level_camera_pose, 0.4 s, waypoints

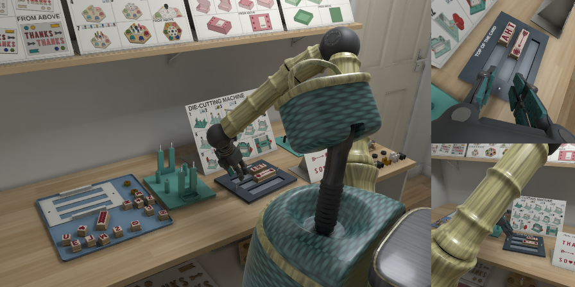R 109 820 1393, 34 84 41, 77 0 -64, 36. Camera 914, 1 45 89, 100 -3 0
R527705598534584541577500436036

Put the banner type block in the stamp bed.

R495705577523585548590500456036
